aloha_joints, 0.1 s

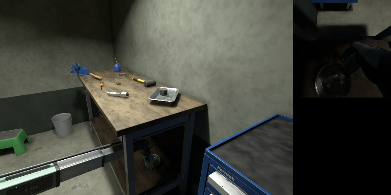R joints -13 77 214 214 -13 -67 141, 917 168 87, 51 38 -77, -31 -76 -58, 27, tips 15 26 125, 21 68 125, 4 68 125, -12 68 122. Torso joints 227. Camera 401 -650 1041, 46 81 -37, 87 -50 -1
[-0.228, 1.342, 0.214, 0.214, -0.219, -1.164, 2.456, 0.28, 0.015, 0.026, 0.125, 0.021, 0.068, 0.125, 0.004, 0.068, 0.125, -0.012, 0.068, 0.122, 0.227]

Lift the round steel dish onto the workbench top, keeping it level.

[-0.237, 1.304, 0.219, 0.219, -0.233, -1.124, 2.487, 0.28, 0.015, 0.026, 0.124, 0.021, 0.068, 0.125, 0.004, 0.069, 0.125, -0.012, 0.069, 0.122, 0.227]
